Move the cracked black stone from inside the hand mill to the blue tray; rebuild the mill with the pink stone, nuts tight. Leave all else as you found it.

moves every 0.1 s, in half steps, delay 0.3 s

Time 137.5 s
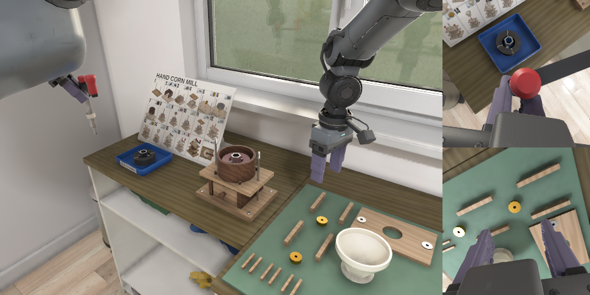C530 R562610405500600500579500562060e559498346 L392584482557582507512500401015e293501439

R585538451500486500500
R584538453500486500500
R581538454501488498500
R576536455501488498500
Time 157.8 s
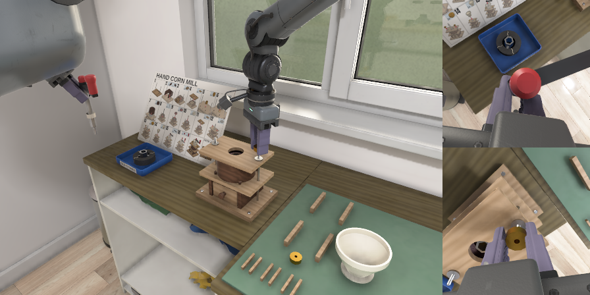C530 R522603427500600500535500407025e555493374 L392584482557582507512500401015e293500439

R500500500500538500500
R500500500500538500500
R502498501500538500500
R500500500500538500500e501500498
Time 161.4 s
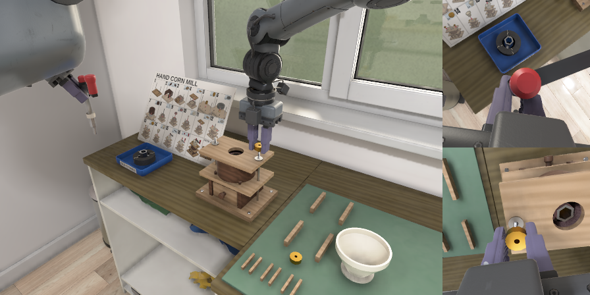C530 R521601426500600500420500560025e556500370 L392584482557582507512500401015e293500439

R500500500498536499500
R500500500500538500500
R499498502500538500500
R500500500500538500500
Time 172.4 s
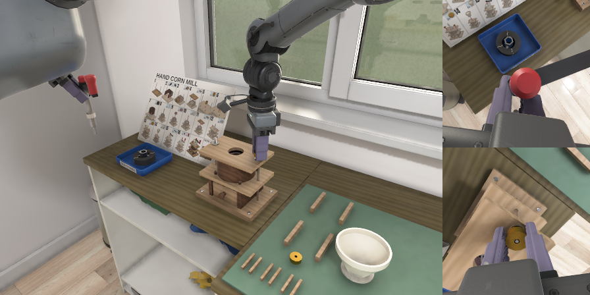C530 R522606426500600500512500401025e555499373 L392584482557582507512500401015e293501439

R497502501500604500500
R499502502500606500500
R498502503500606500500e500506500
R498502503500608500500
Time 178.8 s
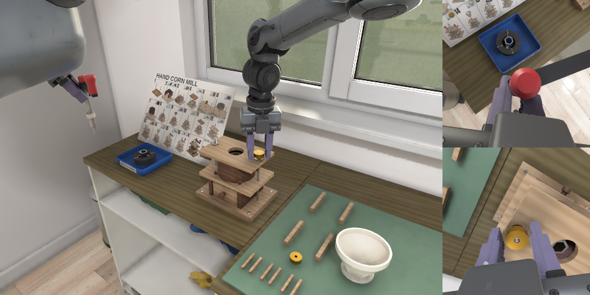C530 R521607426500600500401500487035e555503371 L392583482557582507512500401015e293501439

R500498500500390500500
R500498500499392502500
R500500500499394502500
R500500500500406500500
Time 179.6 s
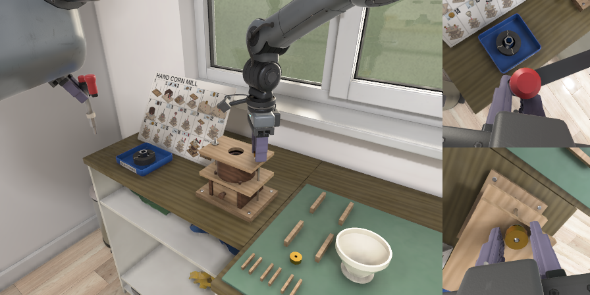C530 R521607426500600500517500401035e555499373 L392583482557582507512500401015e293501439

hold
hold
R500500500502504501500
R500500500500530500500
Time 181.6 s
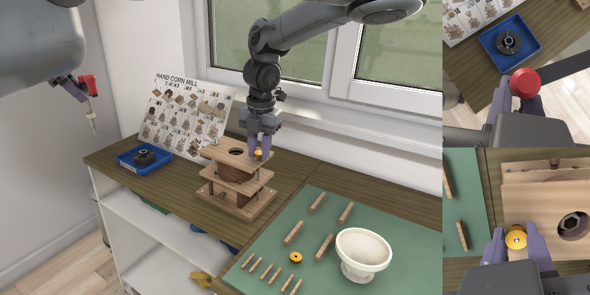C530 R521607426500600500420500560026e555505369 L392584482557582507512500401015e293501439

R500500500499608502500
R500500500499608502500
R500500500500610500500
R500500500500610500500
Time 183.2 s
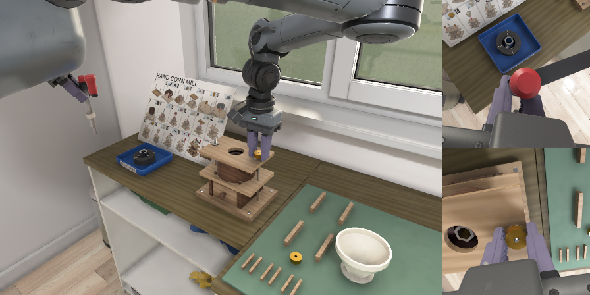C530 R521607426501600500575499433026e554511367 L392583482557582507512500401015e293501439

hold
hold
R499500502502500501510
R500500500502500501508
hold
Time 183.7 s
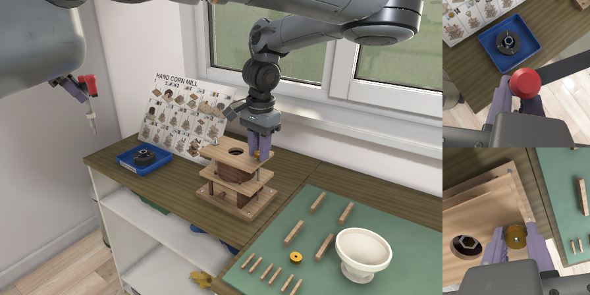C530 R521607426501600500565499424026e554512367 L392584482557582507512500401015e293501439

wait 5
R499500502500494500500
R499500502500468500500
R499500502500440500500
R500498500500414500500
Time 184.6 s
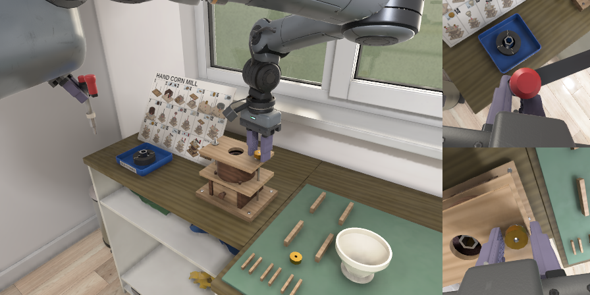C530 R521607426500600500565500424034e554512367 L392584482557582507512500401015e293501439

R500498500500398500500
R502500501500392500500e502486505
R501500503500392500500
R499500502500392500500
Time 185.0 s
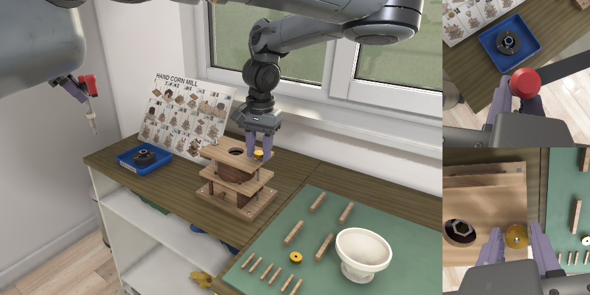C530 R521607426500600500591500458034e554512367 L392584482557582507512500401015e293501439

R498500499500392500500
R500500500500390500500
R502500501500390500500
R502500501500392500500e502486505
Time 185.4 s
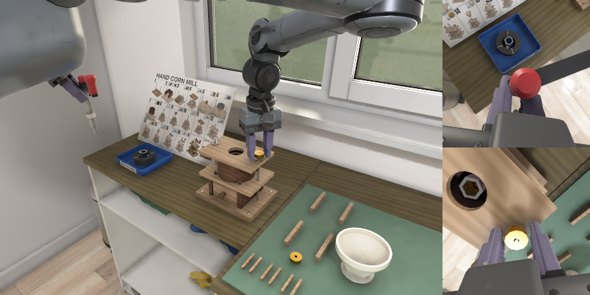C530 R521607426500600500593500537034e555510368 L392584482557582507512500401015e293501439

R500500500500392500500
R499498502500390500500
R500500500500390500500
R500500500500392500500
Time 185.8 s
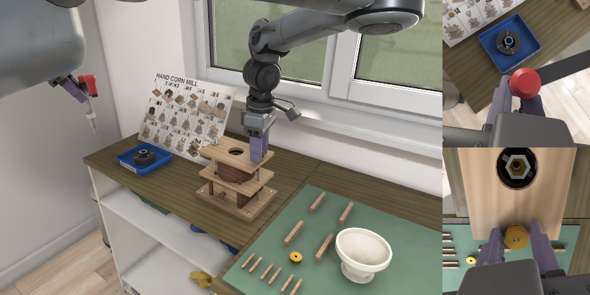C530 R521607426500600500536500593034e555508368 L392584482557582507512500401015e293501439

R500500500500392500500
R499500502500390500500e502486505
R500500500500390500500
R500498500500392500500
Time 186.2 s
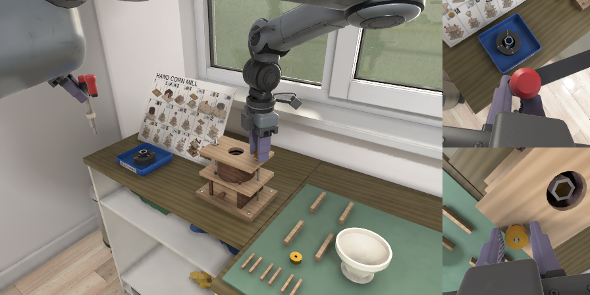C530 R521607426500600500455500590034e555506369 L392584482557582507512500401015e293501439

R500500500500392500500
R500500500502392501500e501486503
R500500500502392501500
R500500500500390500500
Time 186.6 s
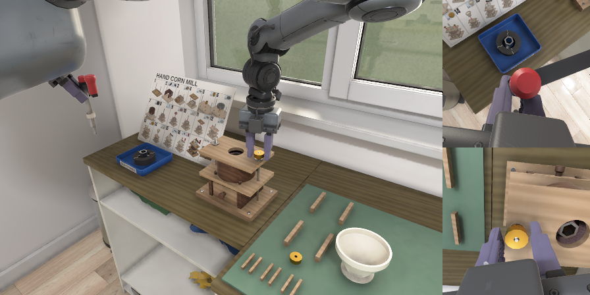C530 R521607426500600500404500528034e555504370 L392584482557582507512500401015e293501439

R499500502500390500500
R499500502500392500500
R500500500500392500500
R500500500500390500500e499482511
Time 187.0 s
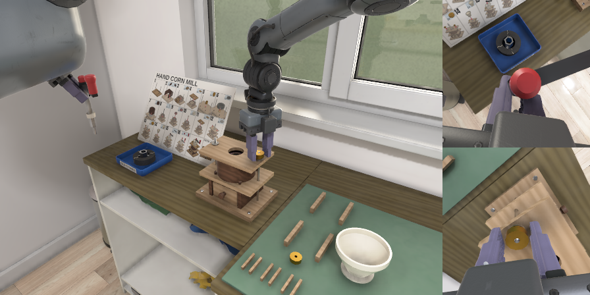C530 R521607426500600500415500448034e555502371 L392584482557582507512500401015e293501439

R500500500500392500500
R499498502500406500500
R500500500500424500466
R500500500500456500500
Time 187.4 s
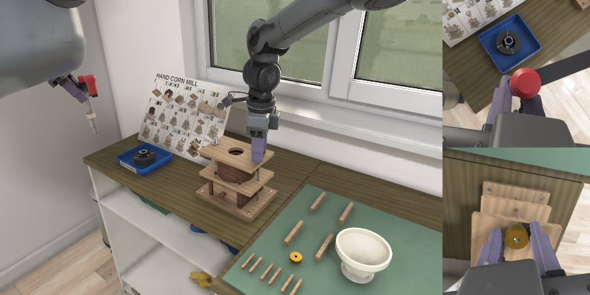C530 R521607426500600500481500402034e555500373 L392584482557582507512500401015e293501439

hold
hold
hold
hold
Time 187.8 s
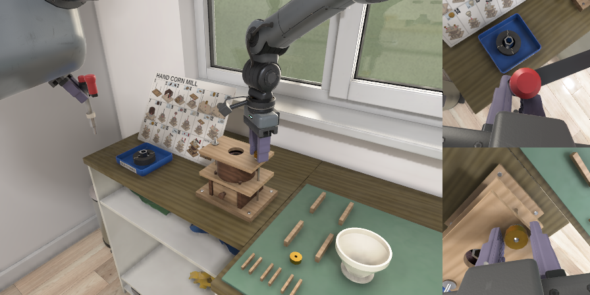C530 R521607426500600500535500406034e555498374 L392583482557582507512500401015e293501439

R502500501500506500500
R502500501500532500500
R502500501500562500500
R502500501500586500500
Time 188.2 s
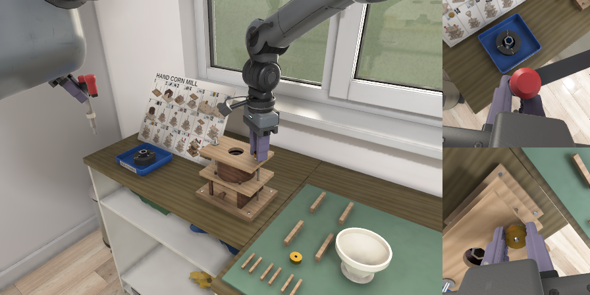C530 R521607426500600500536500407025e555498374 L392584482557582507512500401015e293501439

R502500501500600500500
R500500500500606500500
R500500500500610500500e500508496
R500500500500610500500
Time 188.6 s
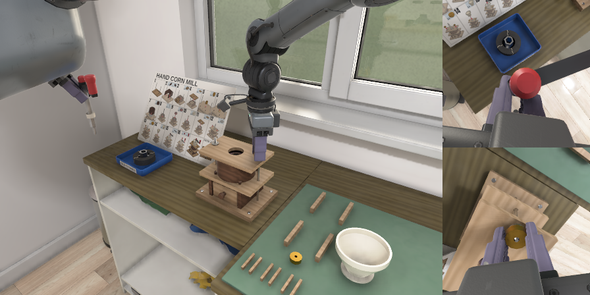C530 R521607426500600500495500400025e555500373 L392584482557582507512500401015e293501439

R500500500500608500500
R500500500500608500500
R500500500500610500500e500508496
R500500500500610500500
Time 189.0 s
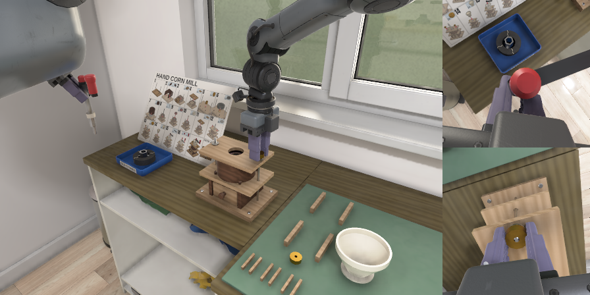C530 R521607426500600500423500436025e555502371 L392583482557582507512500401015e293501439

R500500500500608500500
R500500500500608500500e500508496
R500500500500610500500
R500500500500610500500
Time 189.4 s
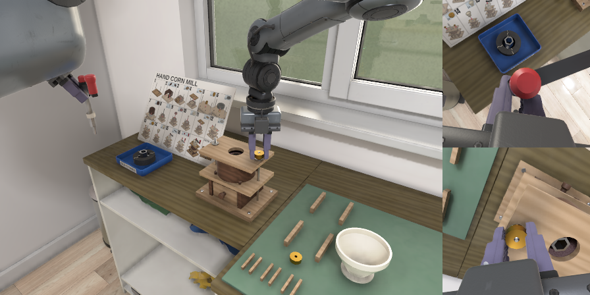C530 R521607426500600500401500513025e555504370 L392583482557582507512500401015e293501439

R500500500500608500500e501502498
R500500500500608500500
R500500500500610500500
R499500502500610500500
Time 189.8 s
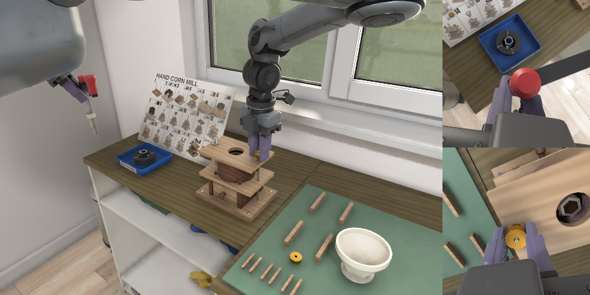C530 R521607426500600500442500582025e555506369 L392584482557582507512500401015e293501439

R499500502500610500500
R499500502500608500500
R499500502500608500500e499506497
R499500502500610500500
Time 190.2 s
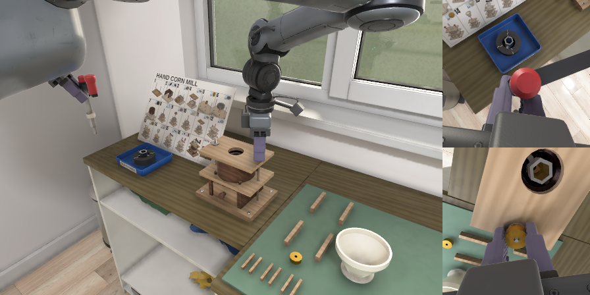C530 R522607426500600500521500598025e555508369 L392583482557582507512500401015e293501439

R499500502500610500500
R499500502502610501500e499504497
R499500502502608501500
R499500502500608500500
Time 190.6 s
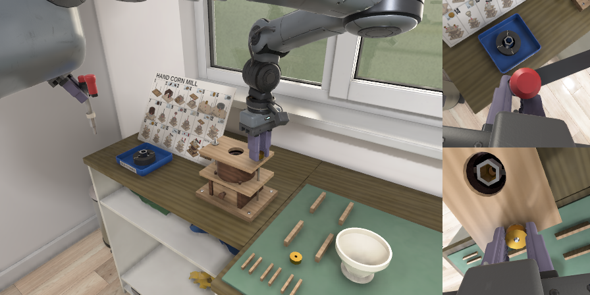C530 R521607426501600500586500551025e555510368 L392583482557582507512500401015e293501439

R499500502500608500500
R501500503500594500500
R501500503500576500500
R501500503500544500500
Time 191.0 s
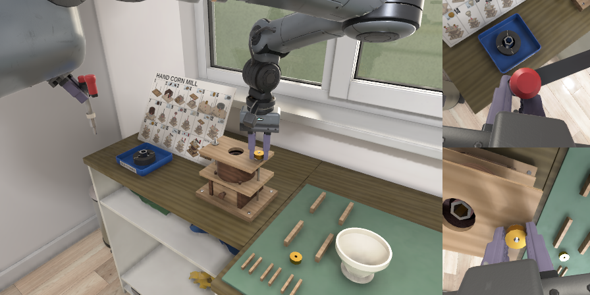C530 R521607426500600500596500471025e554511367 L392584482557582507512500401015e293501439

hold
hold
R501500503500500500510
R501500503502500501509
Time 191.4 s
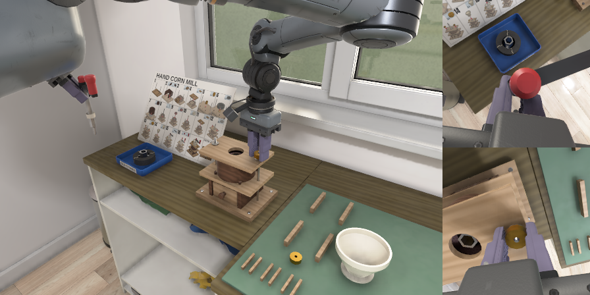C530 R521607426500600499566500425025e554513367 L392584482557582507512500401015e293501439

hold
hold
hold
hold
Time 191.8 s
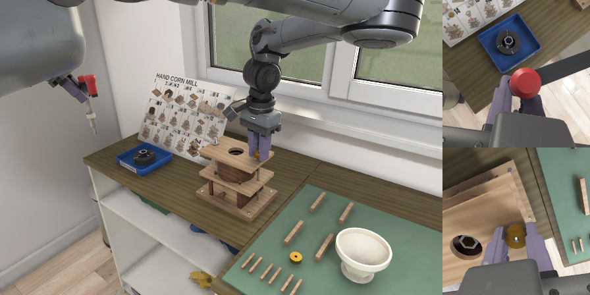C530 R521607426500600500565500424025e554513366 L392584482557582507512500401015e293501439

R499498497
R498484499
R501468498500498500504e504480500
R506462490498490499500
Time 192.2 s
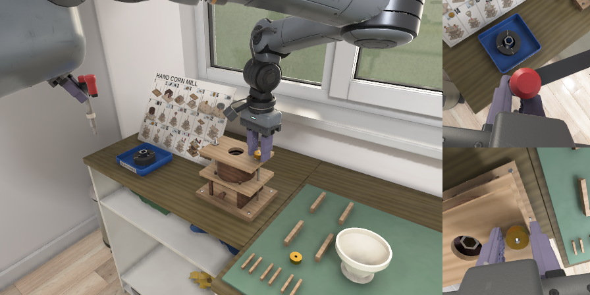C530 R521607426500600500565500424034e554513366 L392584482557582507512500401015e293501439

R508466477500478500500
R512480463500446500500
R515492453500416500500
R517502445500404500500
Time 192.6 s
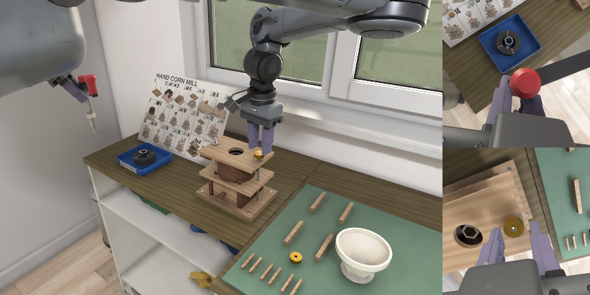C530 R522600425500600500569500428034e555510365 L392583482557582507512500401015e293501439

R519508437500402500500
R519516437500402500500
R519524442500400500500
R514530451500400500500
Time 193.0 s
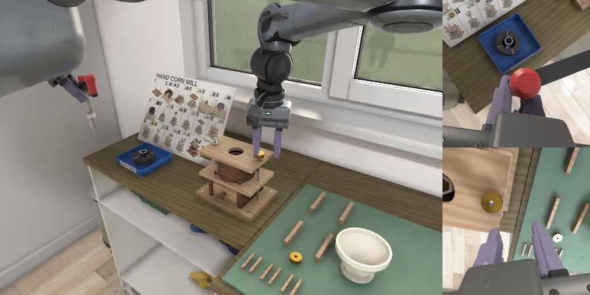C530 R525599413500600500598500482038e558506355 L392583482557582507512500401015e293501439

R512532458500400500500
R514536459500400500500
R515542456500400500500
R514544455500402500500
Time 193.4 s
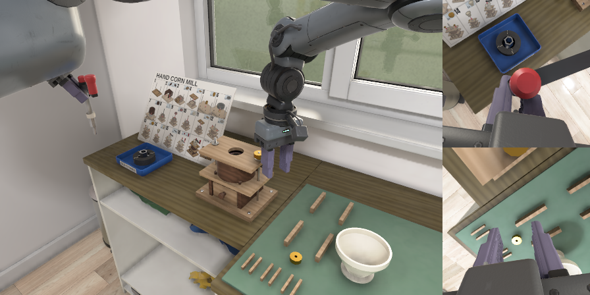C530 R529605401500600500584500554038e558504343 L392584482557582507512500401015e293501439

R513544457502402501500
R513544457502400501500
R515544456501400498500
R514544455501402498500
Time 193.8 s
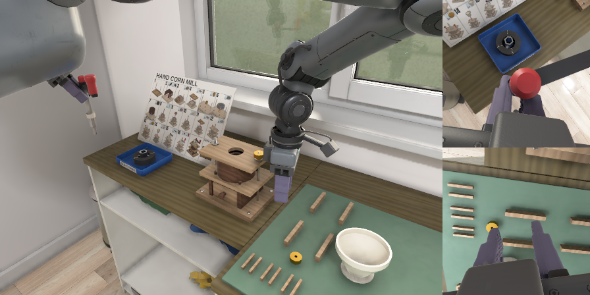C530 R532614392500600499525501597038e558503337 L392584482557582507512500401015e293501439

R513544457502402501500
R513544457500404500500
R513540461500412500500
R509530471500432500500
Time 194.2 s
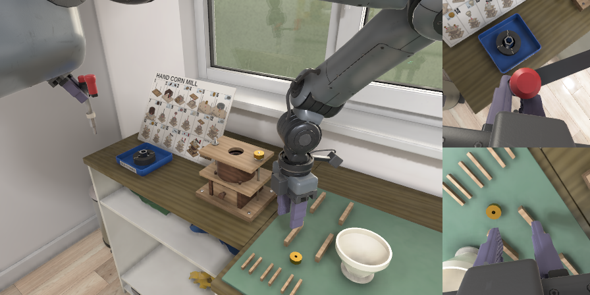C530 R535624382500600500452500588038e558503332 L392583482557582507512500401015e293501439

R506518481502454501500
R502510492502476501500
hold
R499500502
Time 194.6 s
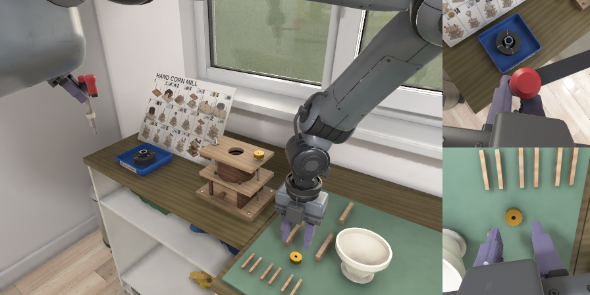C530 R538631374500600500412500547038e557504331 L392584482557582507512500401015e293501439

hold
hold
R500512500
R502524501
R500532500
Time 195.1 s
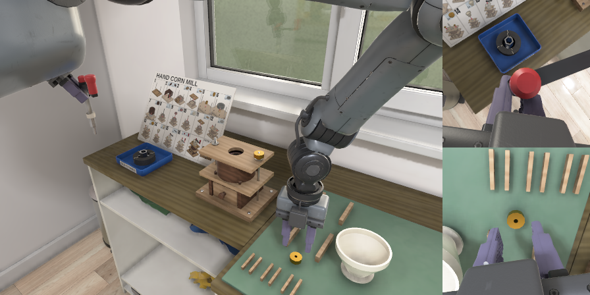C530 R538632374500600500409500541038e557504330 L392584482557582507512500401015e293501439

R500532500
R500530500
R499528502
R497526501
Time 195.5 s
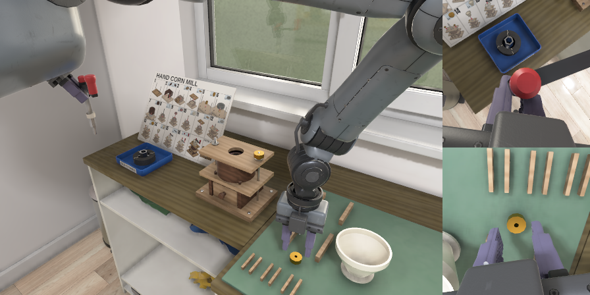C530 R538637374500600500409500542038e557506332 L392584482557582507512500401015e293501439

R500520500
R500512500
hold
hold
